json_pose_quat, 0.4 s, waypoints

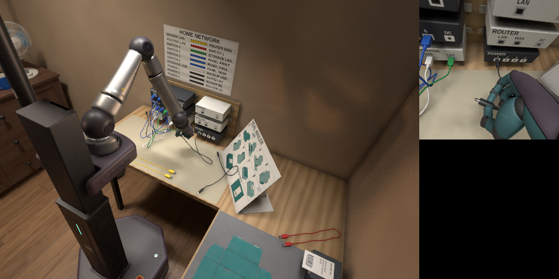R 493 -93 116, -4 43 -90, 89 -39 -22, 0, tips 18 35 106, 18 56 109, 7 45 63, -10 43 56, -22 42 51. Base. Camera -411 -650 997, 71 29 -64, 45 -89 9
{"arm": {"position": [0.493, -0.093, 0.116], "rotation": [0.197, -0.828, -0.515, -0.099], "gripper": 0.000, "thumb": [0.018, 0.035, 0.106], "index": [0.018, 0.056, 0.109], "middle": [0.007, 0.045, 0.063], "ring": [-0.010, 0.043, 0.056], "little": [-0.022, 0.042, 0.051]}, "base": [0.000, 0.000, 0.000]}

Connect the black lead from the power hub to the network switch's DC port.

{"arm": {"position": [0.525, -0.054, 0.129], "rotation": [0.190, -0.929, -0.285, -0.137], "thumb": [0.021, 0.052, 0.096], "index": [0.023, 0.039, 0.096], "ring": [-0.011, 0.043, 0.056], "little": [-0.022, 0.041, 0.051]}}
